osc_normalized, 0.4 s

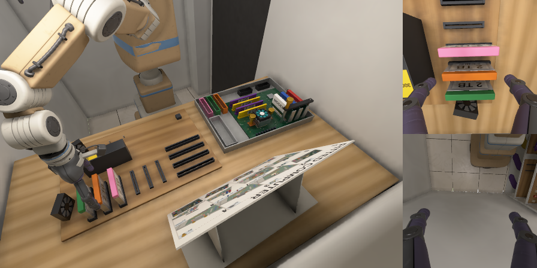R 405 -243 380, 0 0 -100, 0 100 0, 126, tips 0 -74 146, 0 74 147. L 329 619 105, 0 0 -100, -2 100 0, 113, tips 0 65 146, 0 -64 147. Base. Camera 147 974 602, -26 -59 -76, -90 44 -3

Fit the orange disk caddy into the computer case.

[0.000, 0.000, 0.000, 0.000, 0.000, 0.000, -1.00, 0.000, 0.000, 0.000, 0.000, 0.000, 0.000, -0.001, -0.002, -0.120, -0.010, -0.009, -0.014, -0.79, 0.000, 0.000, 0.000, 0.000, 0.000, 0.000, 0.000, 0.000, 0.000]
